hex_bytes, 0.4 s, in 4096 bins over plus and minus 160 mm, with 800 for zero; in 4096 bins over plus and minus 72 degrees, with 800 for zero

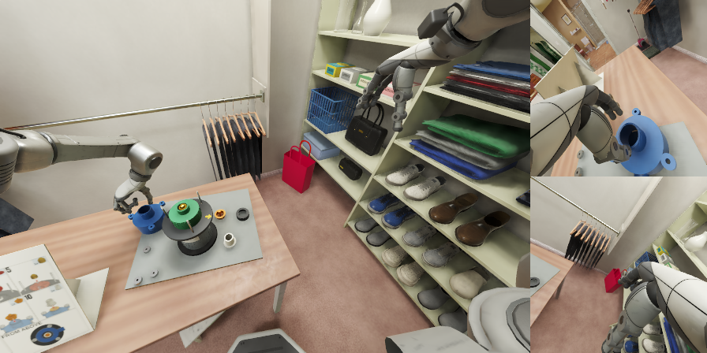R 261 171 399, 0 100 0, -13 0 99, 104, tips 9 -10 133, 25 112 135, 7 113 135, -11 113 131. L -501 562 439, 0 100 0, 85 0 53, 58, tips 13 -14 134, 26 -87 135, 7 -88 135, -11 -43 71. Base. Camera 699, 0 68 73, 100 0 0

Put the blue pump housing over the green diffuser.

80080680380080080000080080080080080080080080080080080080080B82099A800800800716800800800800800800800800800800800800800800800
